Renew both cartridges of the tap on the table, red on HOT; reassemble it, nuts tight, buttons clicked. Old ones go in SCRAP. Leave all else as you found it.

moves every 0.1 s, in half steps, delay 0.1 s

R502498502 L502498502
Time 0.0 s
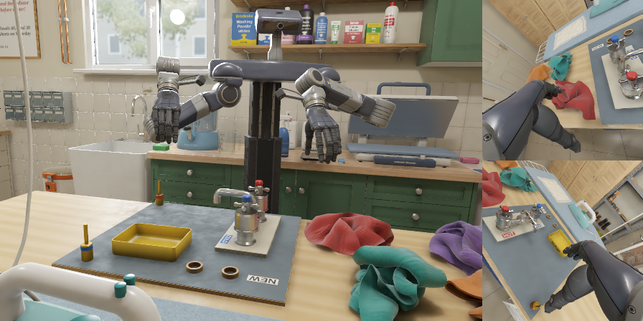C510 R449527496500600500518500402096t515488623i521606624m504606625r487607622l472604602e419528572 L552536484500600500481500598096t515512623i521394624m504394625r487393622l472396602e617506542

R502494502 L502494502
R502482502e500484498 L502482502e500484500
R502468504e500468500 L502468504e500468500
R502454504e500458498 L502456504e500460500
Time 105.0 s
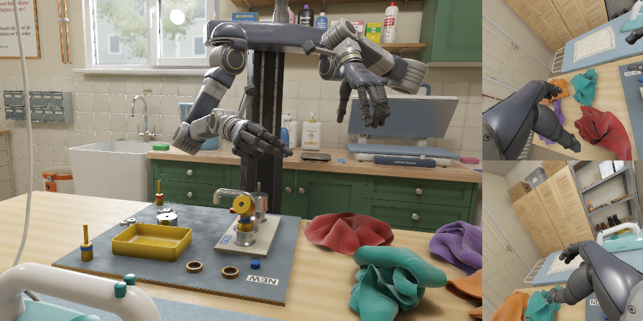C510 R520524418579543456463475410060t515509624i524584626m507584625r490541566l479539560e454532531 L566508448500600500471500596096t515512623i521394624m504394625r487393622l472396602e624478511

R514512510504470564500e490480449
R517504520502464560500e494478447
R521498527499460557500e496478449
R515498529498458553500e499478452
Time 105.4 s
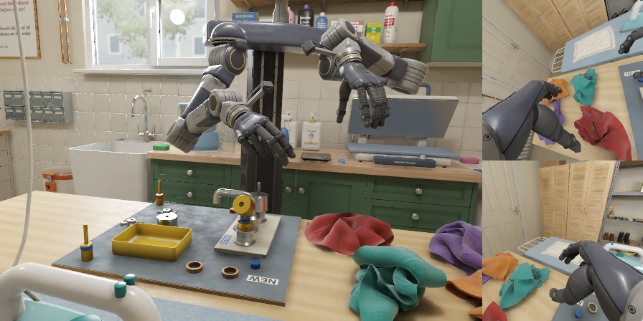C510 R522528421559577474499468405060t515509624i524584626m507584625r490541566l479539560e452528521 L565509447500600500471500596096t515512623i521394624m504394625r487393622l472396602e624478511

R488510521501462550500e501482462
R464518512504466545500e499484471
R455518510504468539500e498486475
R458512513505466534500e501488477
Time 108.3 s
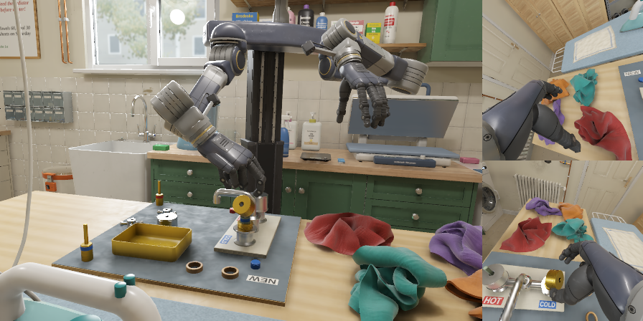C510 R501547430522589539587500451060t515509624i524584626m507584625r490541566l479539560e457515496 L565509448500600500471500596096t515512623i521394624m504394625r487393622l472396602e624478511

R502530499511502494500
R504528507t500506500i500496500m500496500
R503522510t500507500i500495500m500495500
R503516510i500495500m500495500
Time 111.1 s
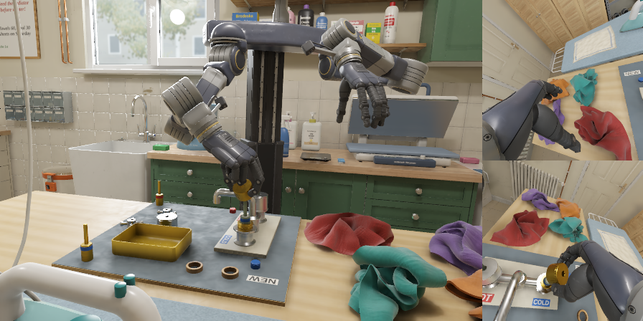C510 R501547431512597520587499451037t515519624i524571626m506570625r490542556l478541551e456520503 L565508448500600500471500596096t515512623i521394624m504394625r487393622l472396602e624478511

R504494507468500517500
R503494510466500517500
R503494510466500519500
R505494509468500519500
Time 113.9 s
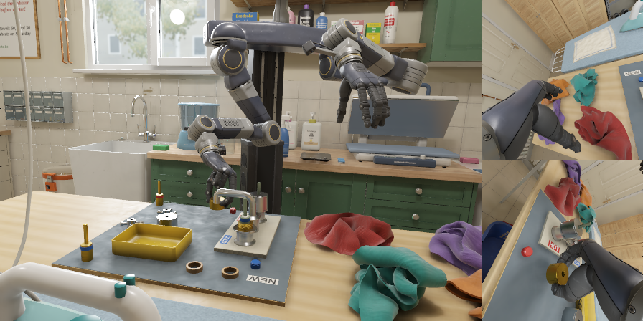C510 R483572480480592466585499447037t515519624i524571626m506571625r490543556l478542551e522529562 L566508448500600500471500596096t515512623i521394624m504394625r487393622l472396602e624478511

R501518502t500506499i500497499m500498499
Rt500499500i500501500m500501500
R501500502t500498500i500502500m500502500
Rt500497500i500503500m500503500
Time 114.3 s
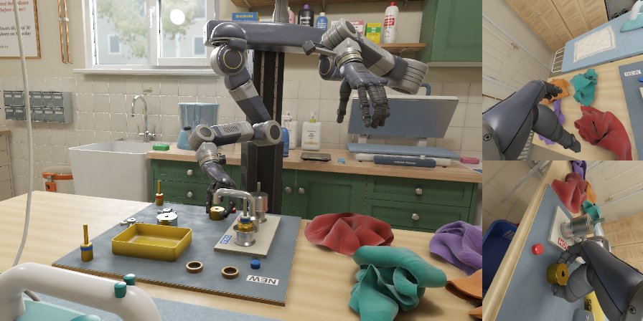C510 R483578480480592466585499447040t515517624i524573626m507572625r490543556l478542551e522529562 L566509448500600500471500596096t515512623i521394624m504394625r487393622l472396602e624478511

Rt500496500i500504500m500504500
Rt500492500i500509500m500509500r500499504l500500502
Rt500496500l501498505
Ri499505500r501497504l500499503
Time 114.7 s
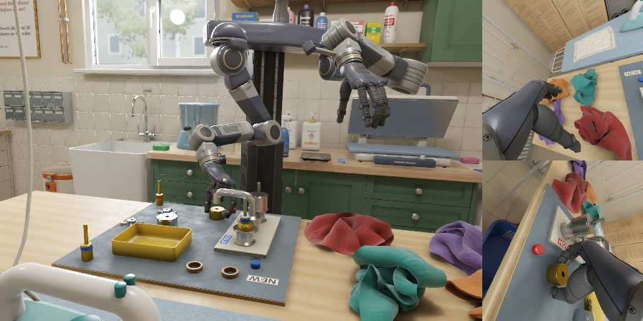C510 R484578480480592466585499447053t514511624i524580626m507579625r490542558l478542553e522529562 L566509448500600500471500596096t515512623i521394624m504394625r487393622l472396602e624478511

Rr500499505l501498504
R498500501r500499505l501499504
Rr500501503l501499503
Rr500500502l500500502
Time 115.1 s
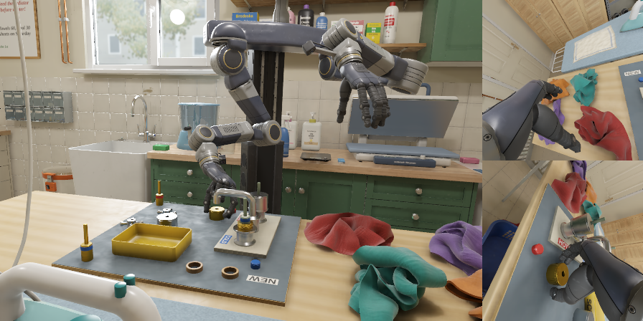C510 R483578480480592466585499447056t514511624i523583626m507582625r490540564l479539558e522529562 L566509448500600500471500596096t515512623i521394624m504394625r487393622l472396602e624478511

hold
hold
R499474503t501496500i500504500m500504500
R501446502503500497500
R510424497510500493500e471520488
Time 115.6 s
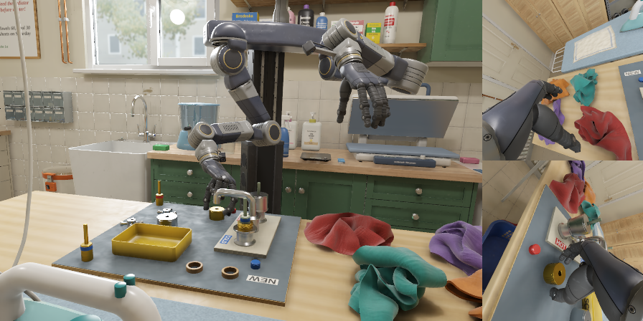C510 R483574480480592466585499447060t515509624i524585626m507584625r490540566l478539559e522529562 L566509448500600500471500596096t515512623i521394624m504394625r487393622l472396602e624478511

R520412491517500488500t500499500e447532479
R535412485521500487500e425538476
R548418480521500487500
R562430478521502487500
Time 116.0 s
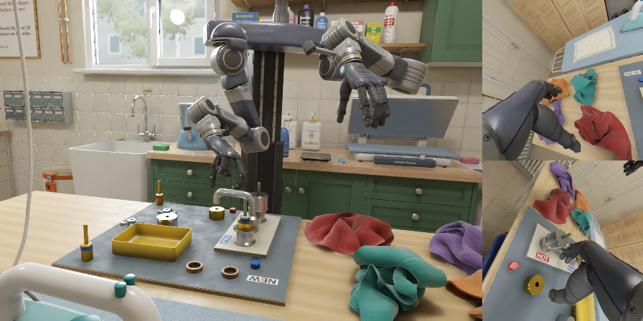C510 R490556477488597478585499447064t515507624i524586626m507586625r490540566l478539559e511535558 L566508448500600500471500596096t515512623i521394624m504394625r487393622l472396602e624478511

R572444477521502487500
R579462477519500488500
R577478478519500488500
R557498482513500489500
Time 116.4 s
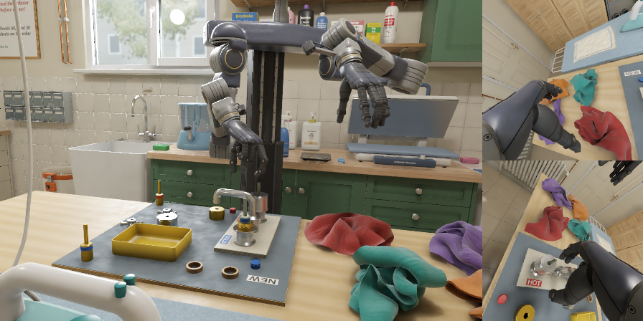C510 R506546473495600494585501447064t515507624i524587626m507586625r490540566l478539559e482541549 L566509448500600500471500596096t515512623i521394624m504394625r487393622l472396602e624478511

R534512489508500491500
R518510496505502494500
R506502500
hold
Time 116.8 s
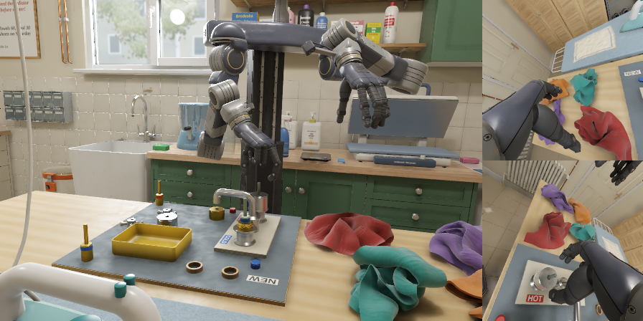C510 R512547470499600501584501446064t515507624i524587626m507586625r490540566l478539559e473540542 L566509448500600500471500596096t515512623i521394624m504394625r487393622l472396602e624478511

hold
R498522501
R498544501
R501556502
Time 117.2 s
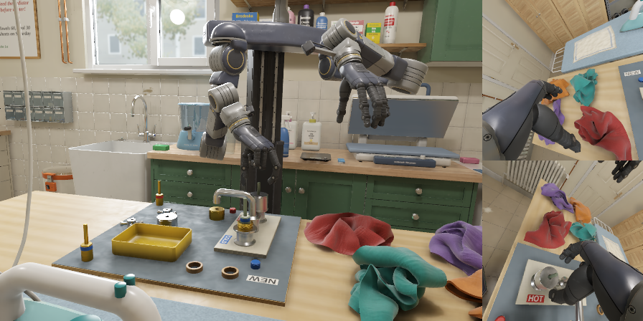C510 R512551470500600500584501446064t515507624i524587626m507586625r490540566l478539559e475540543 L565509448500600500471500596096t515512623i521394624m504394625r487393622l472396602e624478511

R501558502497500499500t500505500i500497500m500496500
R501546502t500506500i500496500m500495500
R501530502m500495500
R499516503t500504500i500496500m500495500
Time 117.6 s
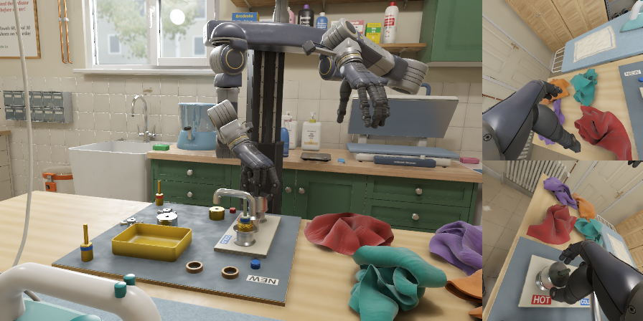C510 R512562470501600500584499446056t515512624i523583626m507582625r490540566l478539559e487541551 L566509448500600500471500596096t515512623i521394624m504394625r487393622l472396602e624478511

R499508503t500504500i500496500m500495500
Rt500504500i500496500m500495500
Rt500499500i500495500m500495500
Ri500495500m499500500
Ri500494500m500501500
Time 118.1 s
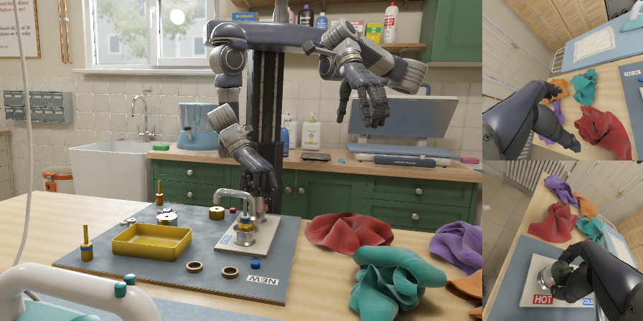C510 R512563470500600499584499446048t515514624i523578626m507577626r490540566l478539559e490540552 L566509448500600500471500596096t515512623i521394624m504394625r487393622l472396602e624478511

Rt500502500i500499500m500499500
Rt500509499i500497499m500495499r500500499l501500499
R499498503t501514499i500495499m500493499r500500497l501500497
R499490503t501516498i499493499m500493498
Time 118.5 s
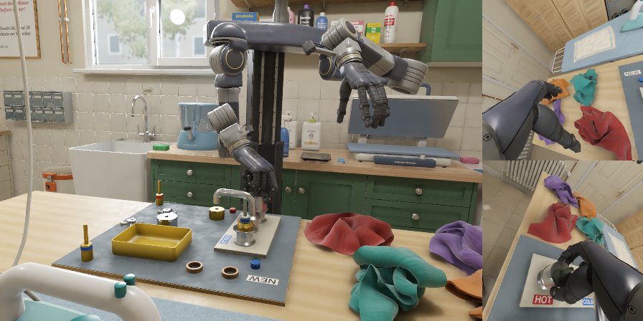C510 R512563470500600499584499446048t515513624i524576626m506576625r490540565l479539559e490540552 L566509448500600500471500596096t515512623i521394624m504394625r487393622l472396602e624478511

R501478502r500500497l501500497
R501462502t501515498i499491499m500492498r500500497
R499448504l500500498
R499440504r500500497l500500498
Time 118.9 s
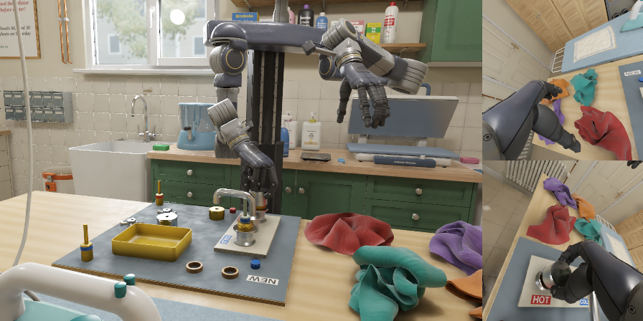C510 R512559470500600499584499446046t515515624i524576626m506575625r490540562l479539556e485541550 L566509448500600500471500596096t515512623i521394624m504394625r487393622l472396602e624478511

R501440502e424492453
R501446502t501516498r500501497l500501498
R499456503
R501474504
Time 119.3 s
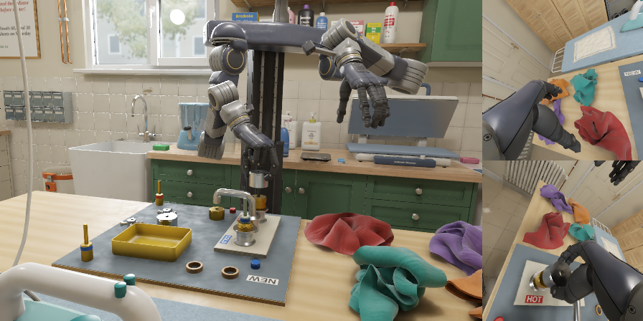C510 R512546470500600499584500446045t515515624i524575626m507575625r490540559l479540553e472539542 L565509448500600500471500596096t515512623i521394624m504394625r487393622l472396602e624478511

Rr500501499l500501499
hold
hold
R471494503500502500500r499501499l500501499
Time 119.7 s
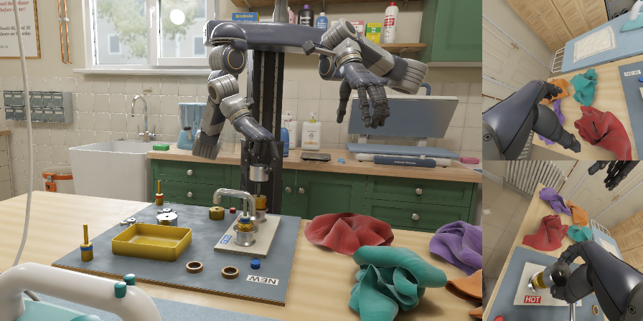C510 R512543470500600499584499446045t515515624i524575626m507575625r490541557l478541552e469539539 L566509448500600500471500596096t515512623i521394624m504394625r487393622l472396602e624478511

R440488502500506500500
R415488504500510500500
R401496504500512500500
R395508506500512500500
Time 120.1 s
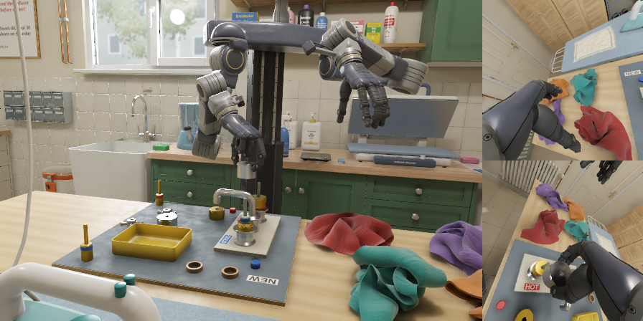C510 R501541470500600499582499443045t515515624i524575626m507575625r490542556l478542551e469539541 L566509448500600500471500596096t515512623i521394624m504394625r487393622l472396602e624478511

R397522507501512502500
R408542506503512501500
R417560503501512502500
R436578504501512502500e552508513
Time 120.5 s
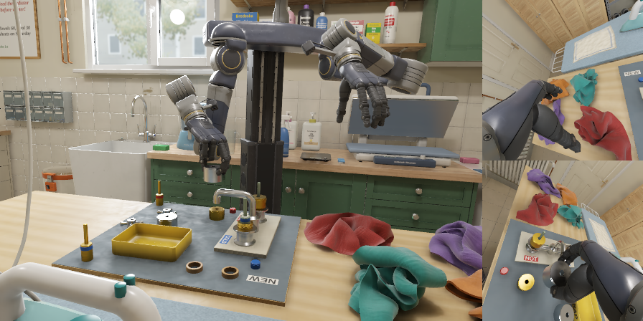C510 R479547471501600500576499435045t515515624i524575626m507575625r490542556l478542551e472540545 L565508448500600500471500596096t515512623i521394624m504394625r487393622l472396602e624478511

R455590504501512502500e562506510
R476592503501512502500e558504511
R489584504501510502500
R497560503
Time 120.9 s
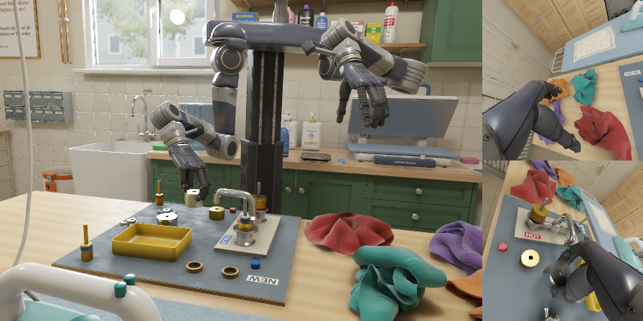C510 R468566471501600500570500428045t515515624i524575626m507575625r490542556l478542551e484541548 L565509447500600500471500596096t515512623i521394624m504394625r487393622l472396602e624478511

R499534503498502501500t501512499i499494499m500494499r500501500
R499516503t500504500i500498500m500498500
Rt500499500i500501500m500501500r500499500
R501500502t500498500i500502500m500502500r500499500
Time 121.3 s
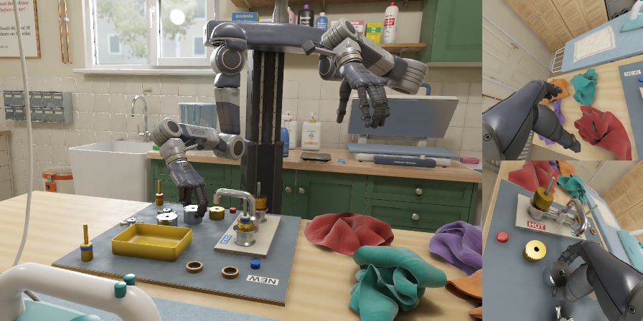C510 R467575472500600500568500427046t515514625i524576626m507575626r490543556l478542551e488541549 L565509448500600500471500596096t515512623i521394624m504394625r487393622l472396602e624478511

Rt500497500i500503500m500503500
Rt500496500i500504500m500504500
Rt500493500i500509500m500509500r500500503l500498503
Rt500496500r500499503l501497505
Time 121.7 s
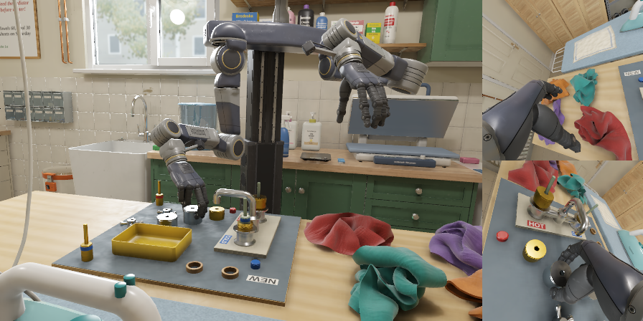C510 R467576472500600500568500427053t515510625i524579626m507578626r490542556l478542551e488541549 L565509448500600500471500596096t515512623i521394624m504394625r487393622l472396602e624478511

Rr500499507l500499503
R501486502t500501500l501498503
R501458502500502500500r500500504l501499503
R505430503500504500500t500505500i500497500m500497500r500500503l501499504
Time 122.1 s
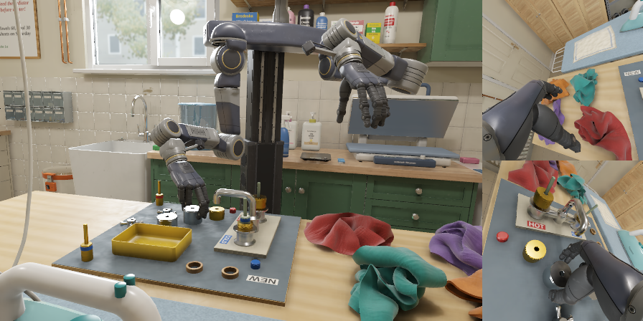C510 R467575472500600500568500427064t515507625i524586626m507586626r490540563l478540555e488541549 L565509448500600500471500596096t515512623i521394624m504394625r487393622l472396602e624478511

R513408502500508500500t500504500
R528400502500512500500i500497500
R544404501500512500500t500503500i500500499m500498500
R563416501500512500500t500501500i500499500m500499500
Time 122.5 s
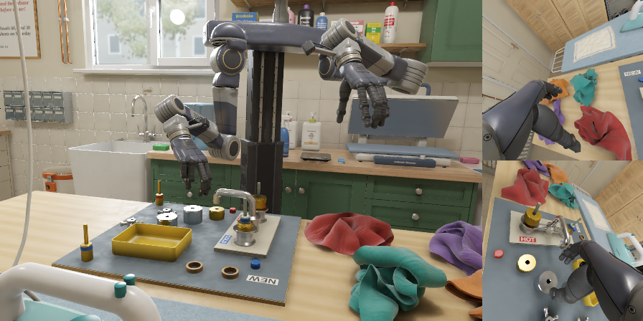C510 R470556471500600500563500423058t515511625i524584626m507583626r490540566l479539559e483541548 L565509448500600500471500596096t515512623i521394624m504394625r487393622l472396602e624478511

R582434499500512500500t500504500i500499500m500498500
R596454499499512498500t500499500m500500499
R605476500499512498500m500501500
R605496500500512500500m500501500
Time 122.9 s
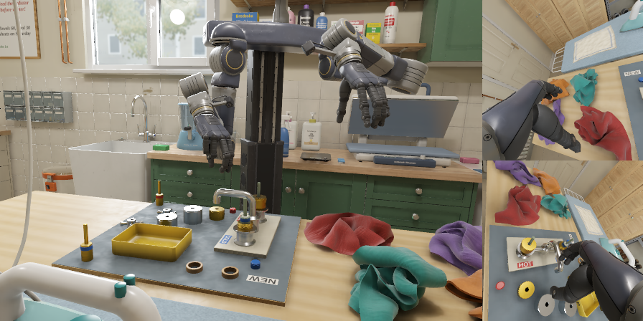C510 R487542471500600500556500417054t515513625i524583626m507581625r490540566l479539559e481541546 L565509448500600500471500596096t515512623i521394624m504394625r487393622l472396602e624478511

R602514499500512500500
R586526500499512498500
R555532501499508498500
R528526502
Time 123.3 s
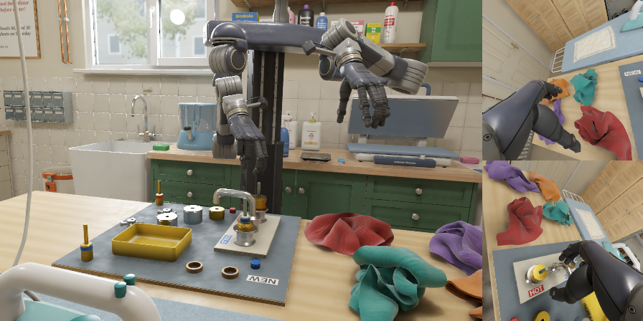C510 R508544470500600500548500413056t515511625i524582626m507582625r490540566l479539559e485541550 L566509448500600500471500596096t515512623i521394624m504394625r487393622l472396602e624478511

R511512503500502500500
R501502502
hold
hold
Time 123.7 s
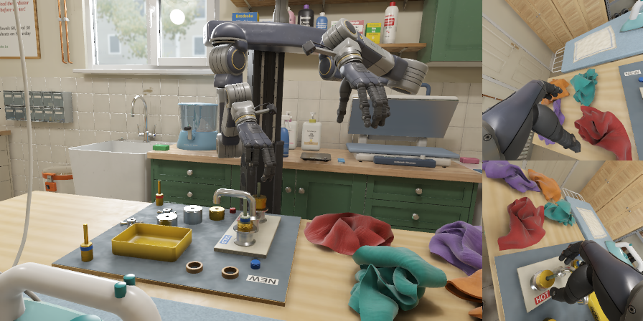C510 R512547470500600500547501412056t515511625i524582626m507582625r490540566l479539559e488541553 L566508448500600500471500596096t515512623i521394624m504394625r487393622l472396602e624478511

hold
R499524503e533494523
R499548503e558488544
R501560504e559486546
